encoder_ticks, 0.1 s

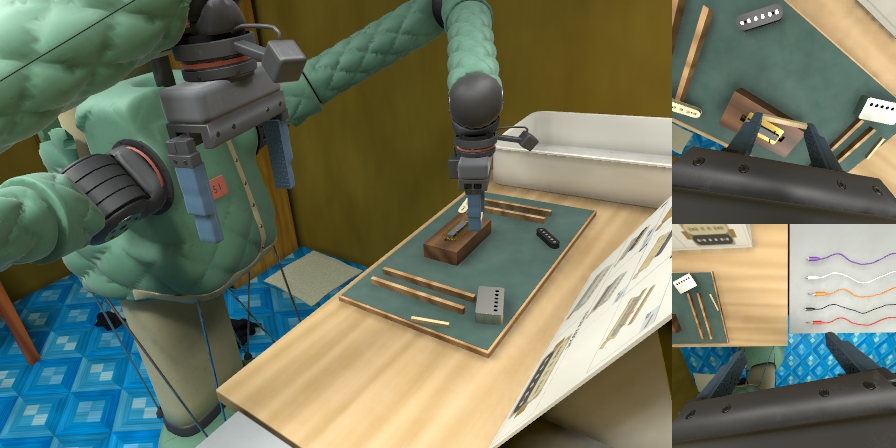R joints 130 70 -97 118 -63 110 -128, 560 -400 329, 0 0 -100, 0 -100 0, 110. L joints 118 36 -112 116 107 -75 82, 663 69 92, 0 0 -100, 14 -99 0, 59. Torso joints 467. Camera 866 -745 515, -47 76 -45, 88 46 -13
3532,2849,941,3390,1331,3302,588,110,3387,2453,769,3370,3269,1189,2983,59,467

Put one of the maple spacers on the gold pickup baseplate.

3532,2849,941,3390,1331,3302,588,110,3385,2481,780,3415,3259,1180,2904,49,467
